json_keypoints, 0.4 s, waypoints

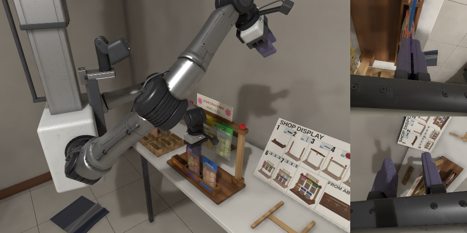R 611 -330 660, 71 0 -71, -49 -72 -49, 38. L 484 -95 176, 4 1 -100, -95 -30 -4, 1. Camera 120 -941 801, 27 86 -44, 94 -32 -4
{"right": {"points": [526.5, -330.0, 744.6, 625.3, -309.3, 673.6, 597.1, -351.1, 645.6]}, "left": {"points": [479.3, -95.7, 296.2, 473.9, -97.7, 175.9, 494.0, -91.5, 176.7]}}

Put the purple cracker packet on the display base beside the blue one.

{"left": {"points": [481.7, -96.1, 285.5, 475.9, -97.6, 165.2, 495.0, -91.7, 165.9]}}
